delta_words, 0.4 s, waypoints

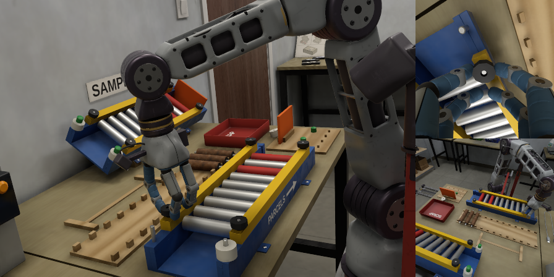R -97 346 706, 7 100 5, -62 0 79, 23, tips 18 -20 147, 18 19 147, -18 12 144, -18 -10 144. Camera 434, -3 30 95, 99 10 0

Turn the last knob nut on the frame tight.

R right 3 near 15 cw 55 close 15t500507498i500491498m500500500r500500500
